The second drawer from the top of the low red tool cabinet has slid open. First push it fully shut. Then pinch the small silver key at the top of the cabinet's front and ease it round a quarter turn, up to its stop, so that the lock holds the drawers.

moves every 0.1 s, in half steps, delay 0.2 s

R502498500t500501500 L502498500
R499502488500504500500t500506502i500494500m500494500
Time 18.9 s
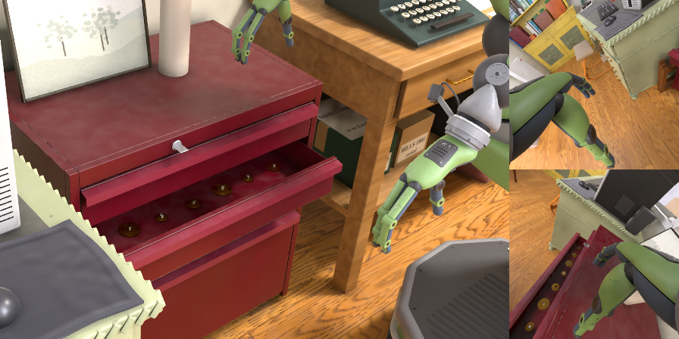C535 R522669605500600500425500434118t515472641i523610644m506610644e614555622 L576671467500600500575500566118t515527641i523390644m506390644e675561487

R493508470498508500500t500511502i500488500m500488500
R485518443498514500500t500511504i500488500m500488500
R477528420496520502500t500511501i500488500m500488500
R474536402496526502500t500509499i500488500m500488500
R471540392496530502500t500505498i500488500m500488500
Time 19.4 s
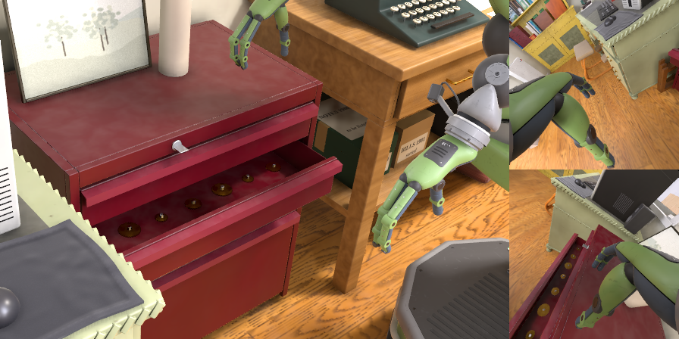C535 R520672599500600499421500439099t515484645i523597644m506598644e613556621 L576671467500600500575500566118t515527641i523390644m506390644e675561487

R472542388496532502500t500505500i500488500m500488500
R472542384496534504500t500506501i500489500m500488500
R476542386496534504500i500495500m500495500
R476542384497536506500t500507499i500496500m500496500
R480544385499536508500t500507501i500498500
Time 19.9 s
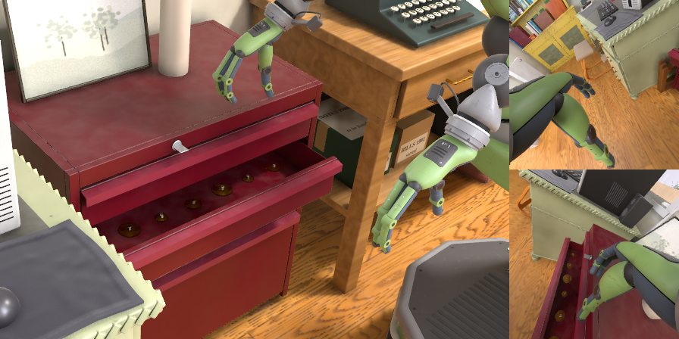C535 R513682574498600496408497460070t515493645i523578644m506578644e601559615 L576671467500600500575500566118t515527641i523390644m506390644e675561487

R482548385501538510500
R487552389501538512500t500505501
R491558390503540514500t500504501
R493562398504540518500t500501500i500499500
R496564406506540520500t500505501i500496499m500498499e435572393
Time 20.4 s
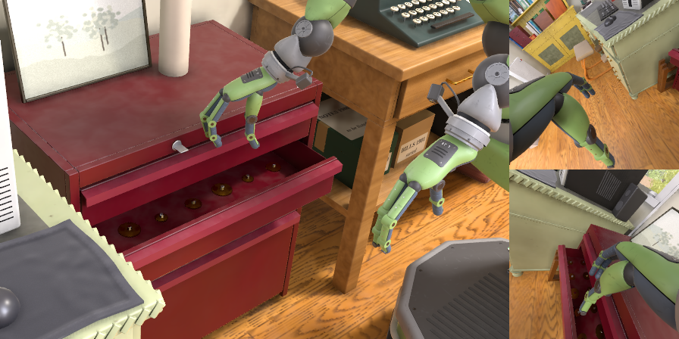C535 R509694548491600497401491489058t515503646i523576644m506576644e585567599 L576671467500600500575500566118t515527641i523390644m506390644e675561487

R499566418508538521500t499500500i500499500m500499500e442578388
R504568429510538523500t500504501i500498500m500499500e450584384
R507568441512534527500t500500499i500503500m500501500
R510570451514532529500i500502500
R513570463517530531500m500501500
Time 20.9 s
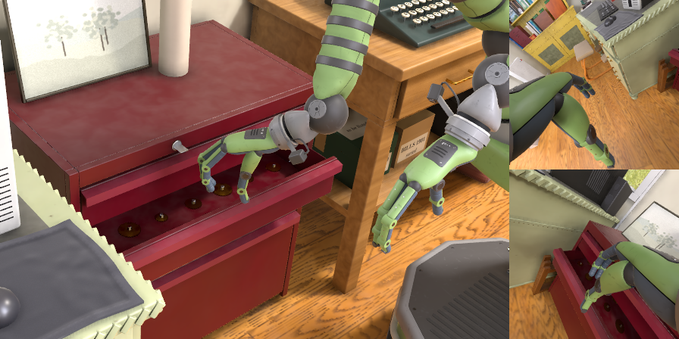C535 R507709528476597507405475519053t515506646i523573644m506575644e572583575 L576671467500600500575500566118t515527641i523390644m506390644e675561487

R516570471517528533500t500499500
R518570480517524535500
R519570488517522537500
R524570496517520537500
R526570502517520537500
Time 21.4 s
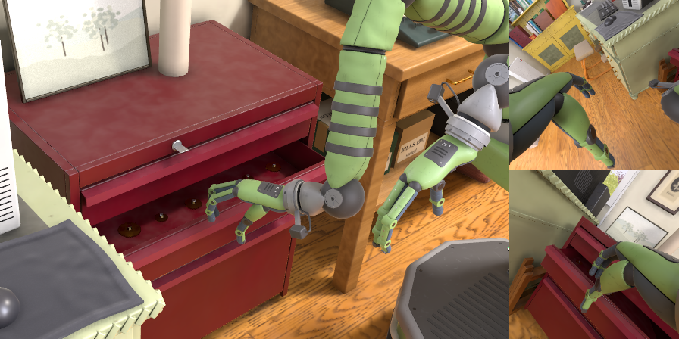C535 R509725522457586526420450534055t515506646i523576644m506576643e568606548 L576671467500600500575500566118t515527641i523390644m506390644e675561487

R531568507515518539500
R533568515515516539500
R526564524515512535500
R509558531512508527500
R491544537508506517500
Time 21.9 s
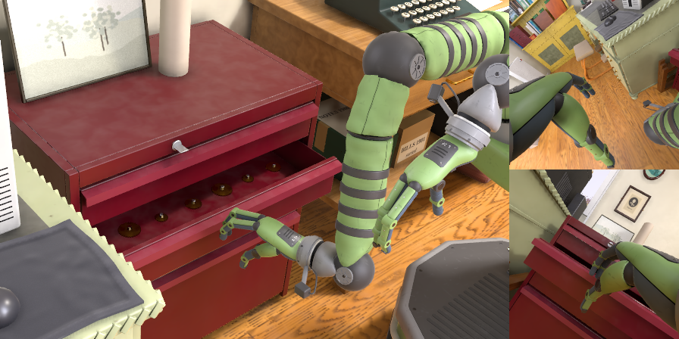C535 R514740524439566543445425536055t515505646i523576644m506576643e572634530 L576671467500600500575500566118t515527641i523390644m506390644e675561487

R477526538
R478510528
R485500515
hold
hold
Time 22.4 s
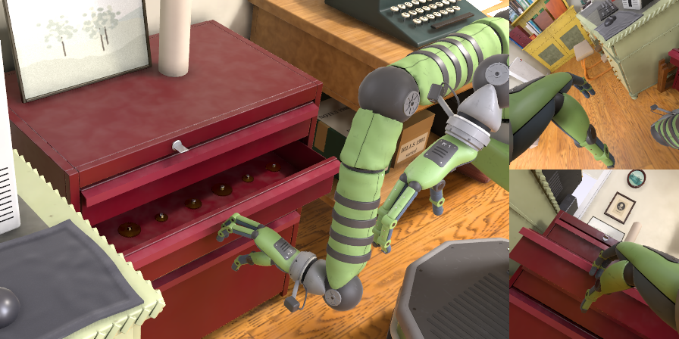C535 R511748532434557549454418534055t515505646i523576644m506576643e572649528 L576671467500600500575500566118t515527641i523390644m506390644e675561487

hold
R502498500
hold
R504496500
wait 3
R489498513
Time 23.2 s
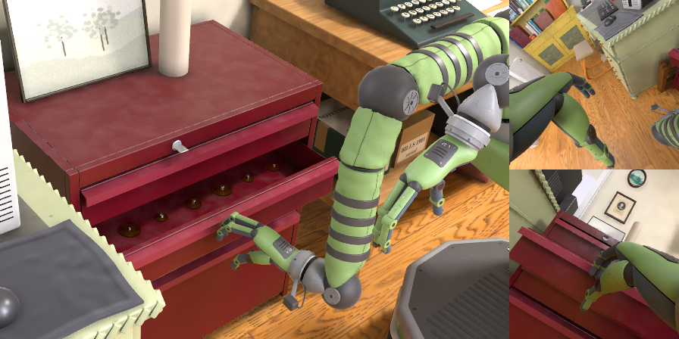C535 R511748532434558549454418534055t515505646i523576644m506576643e572649528 L576671467500600500575500566118t515527641i523390644m506390644e675561487

R478498526
R467498541
R462498545
R454500554m500504502e473500534
R453502556m500505503
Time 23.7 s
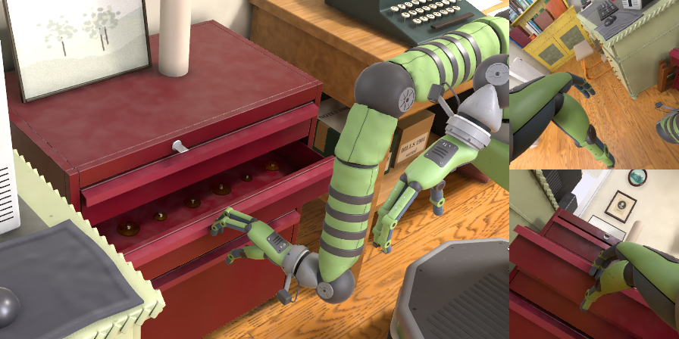C535 R507747536434557549454418534053t515505646i523576644m506572642e571648530 L576671467500600500575500566118t515527641i523390644m506390644e675561487

R456502552m500506503
R462500547m500506503 L502498500
R469498537m500506502
R476498530m500506502
R480498526m500506502
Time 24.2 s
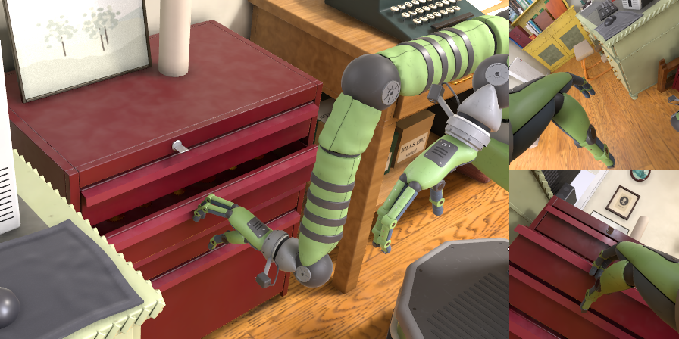C535 R498748547434557549454418534054t515505646i523576644m506574643e566648536 L576671467500600500575500566118t515527641i523390644m506390644e675561487

R482498524m500507502
R482498522 L502498502
R483498517m500504500
R491498511m500497499
Rm500497499
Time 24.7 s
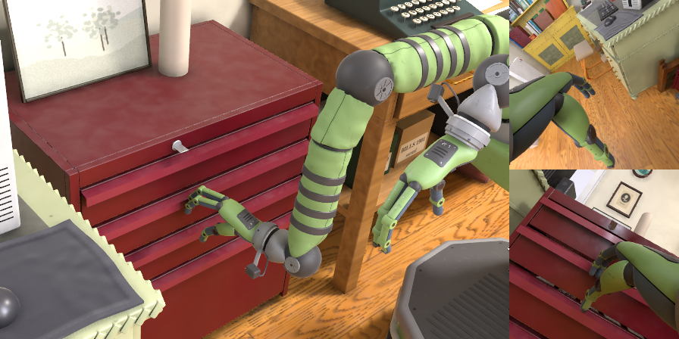C535 R493748552434557549454418534057t515505646i523576644m506580645e563648540 L576671467500600500575500566118t515527641i523390644m506390644e675561487

hold
hold
Rm500501501
R502496500500500500500t500503500i500497500m500498501
R509490493503498506500t500508501i500492500m500493501
R519478482505494512500t500512501i500488500m500489500
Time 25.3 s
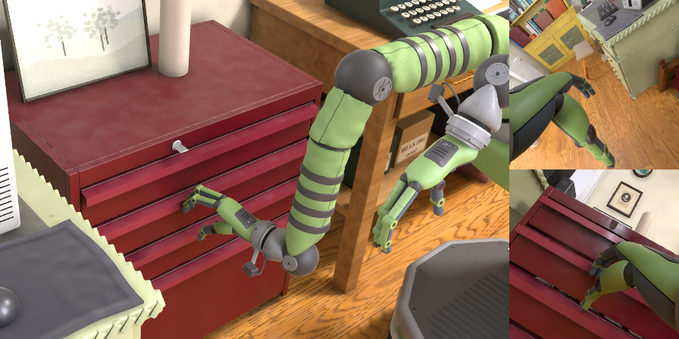C535 R492748553434557549454418534054t515506646i523575644m506575643e563648540 L576671467500600500575500566118t515527641i523390644m506390644e675561487

R532462469510488519500t500512500i500489500m500489500
R535444463514486525500t500503500i500498499m500499499
R527428468517484531500t500512501i499493498m500496499e540494446
R512414481517482533500t500501500i500501500m500499500e551488433
R499408492517482535500t500509500i500495499m500496499e564490426
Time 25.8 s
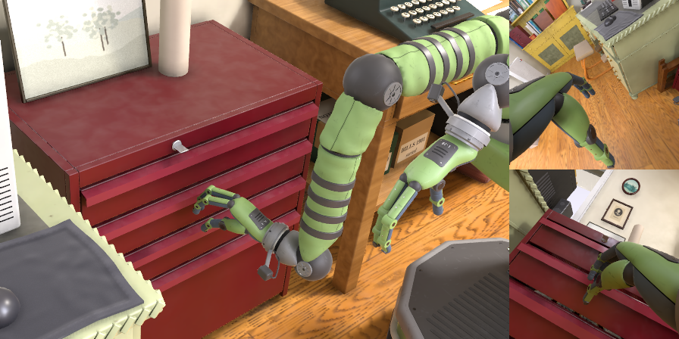C535 R497740547424545547463411525030t515519647i523563643m506564643e566647536 L576671467500600500575500566118t515527641i523390644m506390644e675561487

R492404499519482535500t500498499i501501501m500499500e572498424
R488404501519482535500t500504500i500498500m500499500e576512427
R486404503517482535500t500496500i500501501m500500501e565516442
R483412509515484531500e545522462
R477426516514486527500e530524477
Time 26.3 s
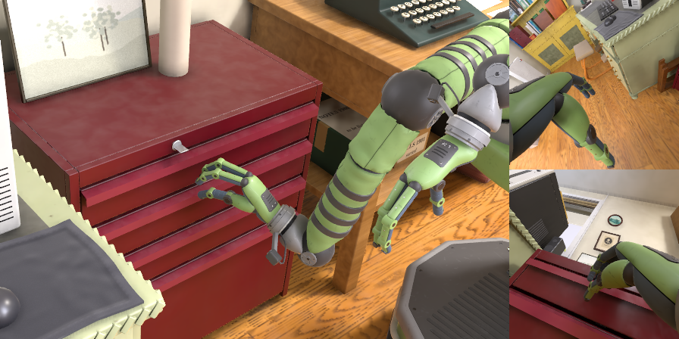C535 R495717546409517538485401508020t515525647i523560643m506561643e581646520 L576671467500600500575500566118t515527641i523390644m506390644e675561487

R474452524509492517500e513522491
R472472528
R473490532
R473496532
R476498530
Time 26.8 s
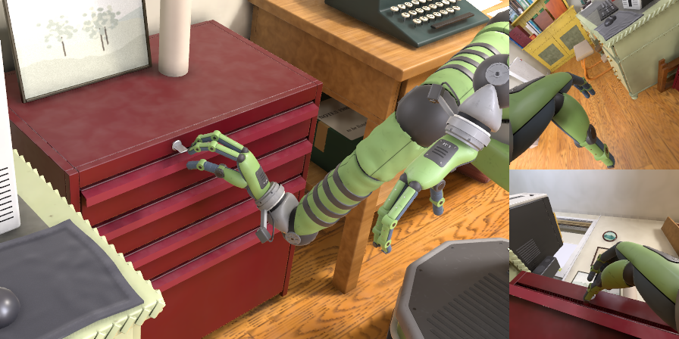C535 R488704550405500532500400500024t515522647i523560644m506561644e586650515 L576671467500600500575500566118t515527641i523390644m506390644e675561487

R480498526
R487498517
hold
R500498502
hold
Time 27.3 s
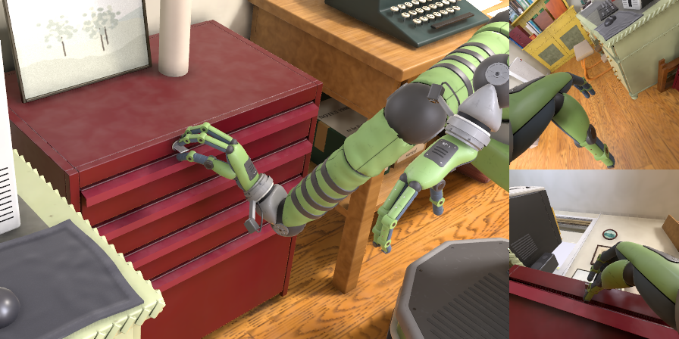C535 R484704555405500532500400500024t515522647i523560644m506561644e583651518 L576671467500600500575500566118t515527641i523390644m506390644e675561487

hold
Rt500504499i500496500m500495500
hold
Rt500505500i500495500m500495500
Rt500505500i500495500m500495500
Rt499500500i500495500m500495500
Rt500499500i500495500m500495500
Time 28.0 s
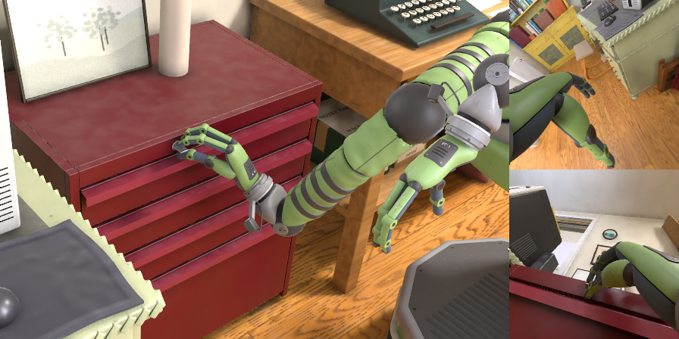C535 R484704555405500532500400500014t515527646i523555644m506555644e583651518 L576671467500600500575500566118t515527641i523390644m506390644e675561487

Ri500495500m500500499
Ri500495500m500501499
Ri499500500m500499500
Rt500511500i498495497m500496499
Rt501522499i497488494m500492497
Ri498488494
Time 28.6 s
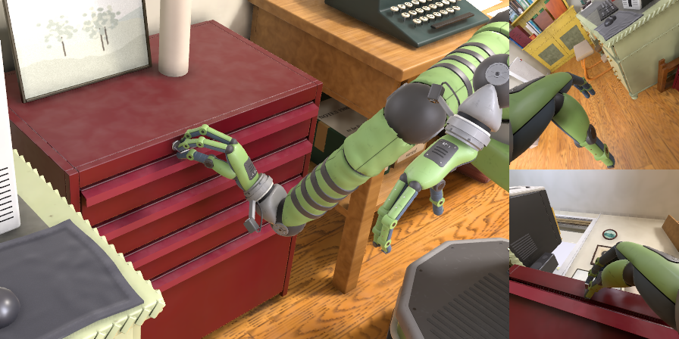C535 R484704555405500532500400500010t515526646i523549644m506553643e583651518 L576671467500600500575500566118t515527641i523390644m506390644e675561487

R502496502504500496500t501520498i498486494m499494498
R502494500509500489500t501520497i497486493m499493497
R502492500515500483500t501521497
R500492500520500474500i496486493
R500492500526500470500t502522497i497485493m500492497
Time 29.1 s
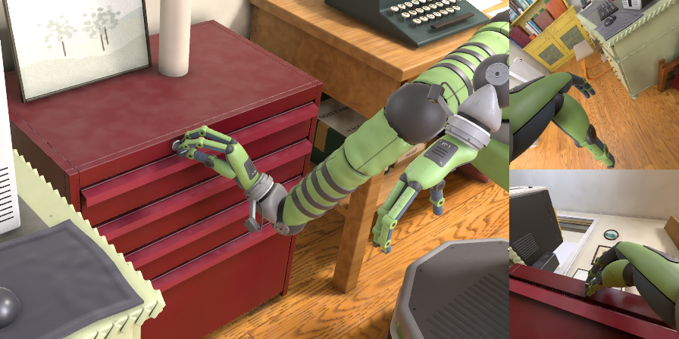C535 R484704555405501532498400498002t515532647i524548643m506550643e583650518 L576671467500600500575500566118t515527641i523390644m506390644e675561487

R500492500527500468500t503523497i497486493m500491496
R500492500527500468500
R500492500525500468500t504524497m499489495
R500492500525500468500
R500492500525500468500
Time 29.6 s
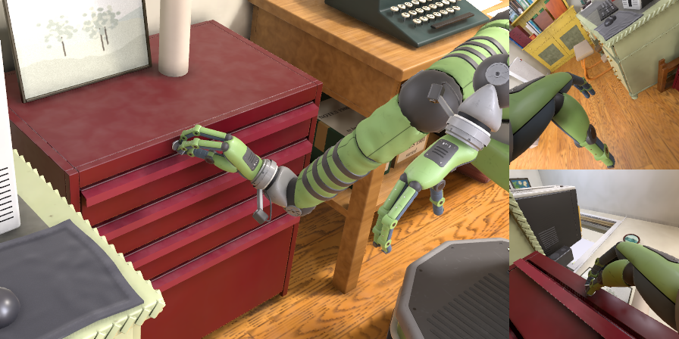C535 R484703555407515534477405478000t514533647i523546643m507551643e587642515 L576671467500600500575500566118t515527641i523390644m506390644e675561487

R500492498525500468500
R498492498525502468500
R498492498525502468500
R498494498527500468500
R498494498527500468500e520454498
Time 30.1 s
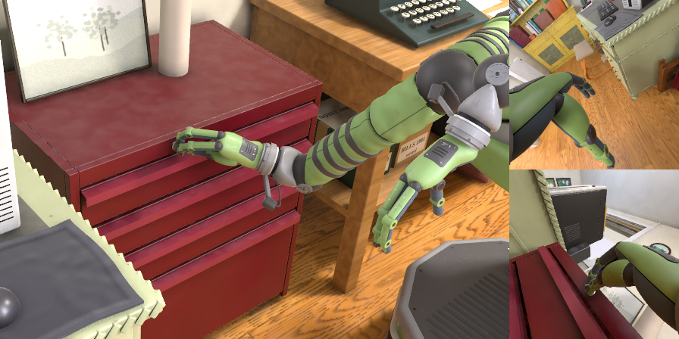C535 R484703555413530539455421459000t514534647i523546643m506551643e591631513 L576671467500600500575500566118t515527641i523390644m506390644e675561487

R498494498527500468500
R498494498525502468500
R498494498525502468500
R498494498525502468500
R498494498525502468500
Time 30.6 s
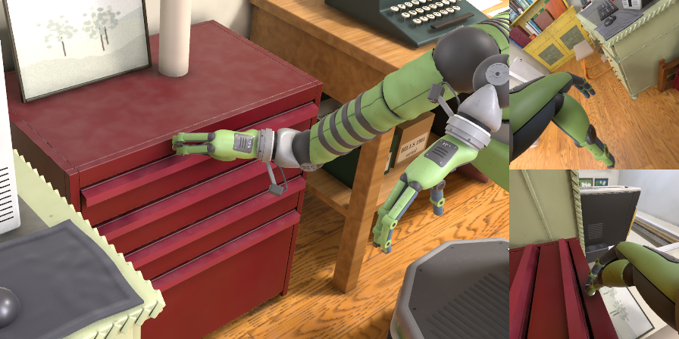C535 R484703555423542548437448443000t514534647i523546643m506551643e596618513 L576671467500600500575500566118t515527641i523390644m506390644e675561487

R498496498525502468500
R498496498524500470500
R498496498522500474500
R498498498518500478500
R498498498513502483500
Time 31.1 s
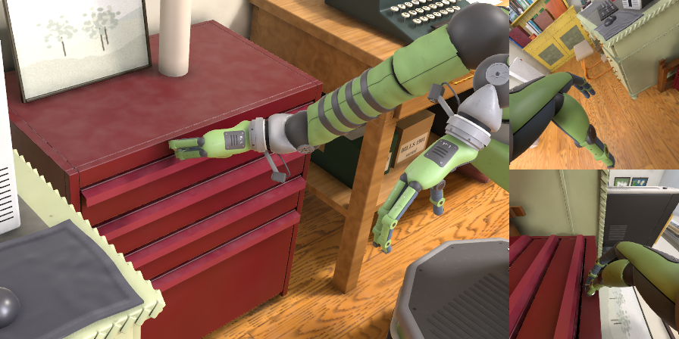C535 R484702555433548557428475436000t514534647i523547643m506551643e599611514 L576671467500600500575500566118t515527641i523390644m506390644e675561487

hold
hold
hold
R502498498t503518498i497489495m500493497
Rt501506499i499496498m500498499
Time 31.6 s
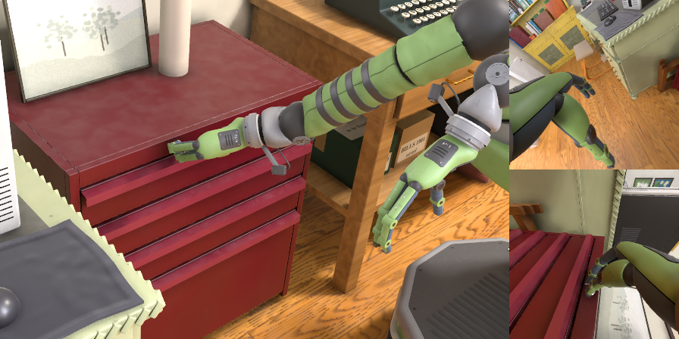C535 R483702554438550561426489434001t515533647i523548644m506550643e600608515 L576671467500600500575500566118t515527641i523390644m506390644e675561487

R504498496t500499500i500501500m500501500
R505498494t500499500m500501500
R515498485t500499501i500502500m500502500
R524498474t500499501i500502500m500502500
R534498453t500495500i500507500m500506500
R541498434t500487499i500513500m500511500
R539498412t501482499i500517500m500515500e586544445
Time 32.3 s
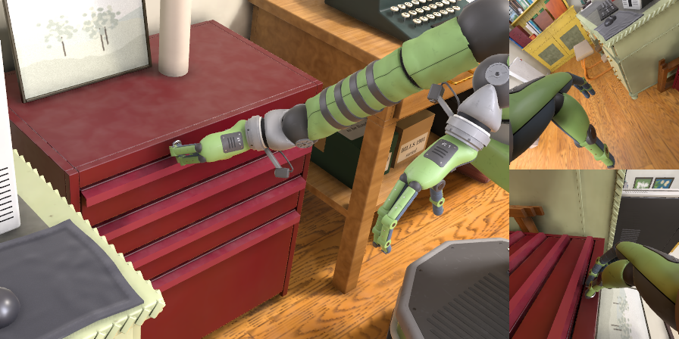C535 R486702552439550561426489434007t514530648i523551644m506552643e603609513 L576671467500600500575500566118t515527641i523390644m506390644e675561487

R532498405i500514500m500513500e590558444
R523498414e575556456
R517498436t500498499e548536474
R509496465e523518488
R505498486e508508495
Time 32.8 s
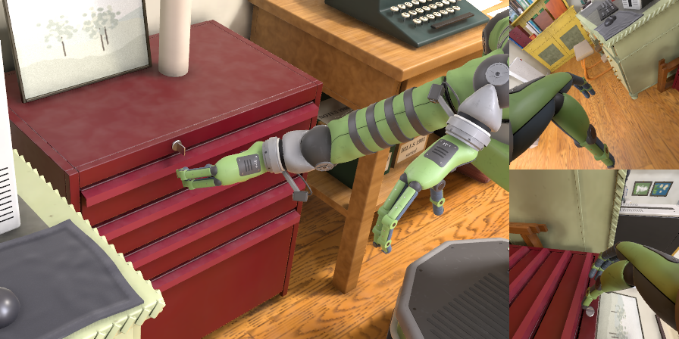C535 R493703533439550561425489434044t515511647i523571644m506570643e620617503 L576671467500600500575500566118t515527641i523390644m506390644e675561487

Re500502500
hold
hold
hold
hold
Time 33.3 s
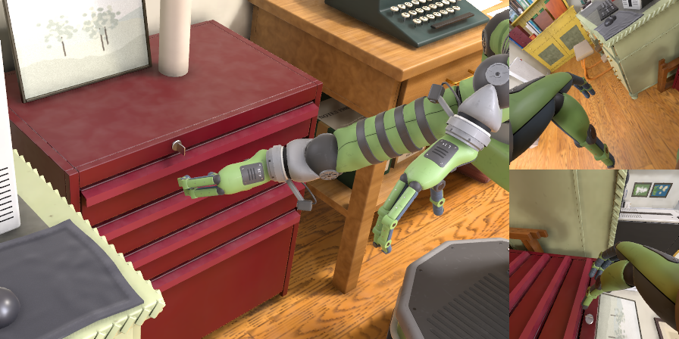C535 R494702529439550561425489434045t515512646i523571644m506571643e623619501 L576671467500600500575500566118t515527641i523390644m506390644e675561487

hold
hold
hold
hold
hold
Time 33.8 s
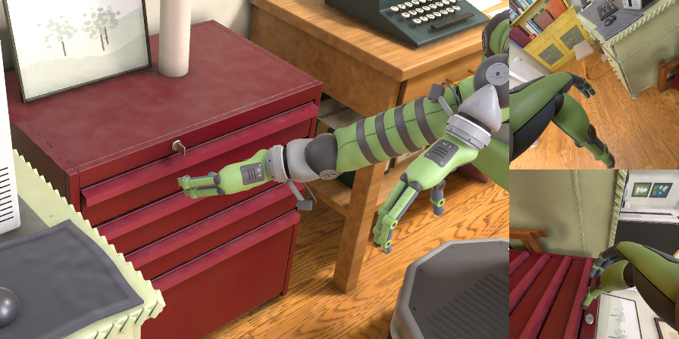C535 R494702529439550561425489434045t515512646i523571644m506571643e623619501 L576671467500600500575500566118t515527641i523390644m506390644e675561487

hold
hold
hold
hold
hold
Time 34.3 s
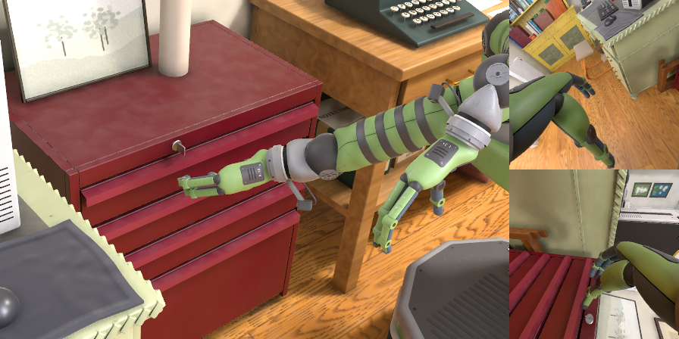C535 R494702529439550561425489434045t515512646i523571644m506571643e623619501 L576671467500600500575500566118t515527641i523390644m506390644e675561487

done
